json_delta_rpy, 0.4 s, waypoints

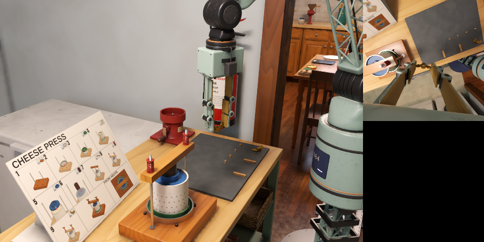R 662 233 1144, -1 -1 -100, -92 -40 1, 50. Base. Camera 938 1283 1582, -14 -92 -38, -99 15 1

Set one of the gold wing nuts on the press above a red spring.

{"arm": {"position": {"x": 87.2, "y": 106.0, "z": 44.4}, "rotation": {"roll": 0.9, "pitch": -0.4, "yaw": 18.5}, "grip": 0.23}, "base": {"forward": 0.0, "left": 0.1, "turn_left": 0.0}}
